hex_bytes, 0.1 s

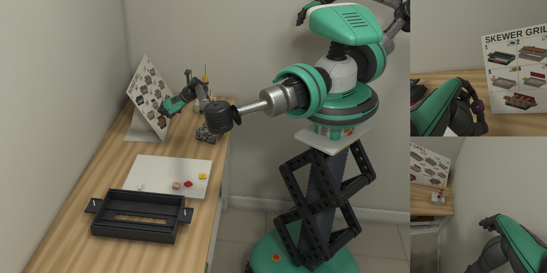R 462 706 1928, 0 100 0, -66 0 75, 96, tips 15 -12 123, 21 106 124, 4 106 125, -13 107 122, -28 104 102. L -162 1014 1679, -12 92 38, 96 1 27, 13, tips 17 -27 106, 17 -67 107, 6 -45 63, -10 -43 56, -22 -42 51. Base. Camera 1182, 0 56 83, 100 1 0

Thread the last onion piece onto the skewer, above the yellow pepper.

8008008008008008000008008008008008008008008008008008008008008008008EE8B87F57FC7FF840FFF800800800800800800800800800800800800800800800800800800
